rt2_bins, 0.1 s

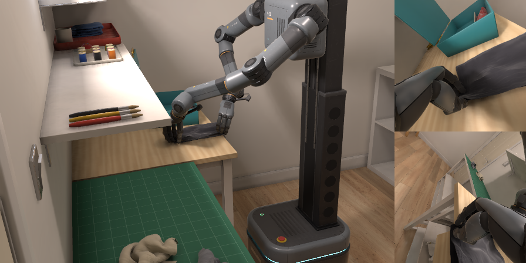R 357 -62 796, 25 -4 -97, 44 90 8, 7, tips 18 35 124, 25 59 125, 6 58 125, -14 57 121. L 593 -46 799, -2 3 -100, -35 94 4, 13, tips 17 -32 124, 25 -61 125, 6 -62 124, -14 -61 121. Base. Camera 970 1757 1581, -24 -90 -38, -96 28 -6

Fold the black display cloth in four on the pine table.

0 128 129 129 128 128 128 215 128 124 128 128 131 128 128 132 128 127 132 128 128 128 128 128 128 128 208 128 128 128 128 127 128 128 127 128 128 127 128 128 128 128
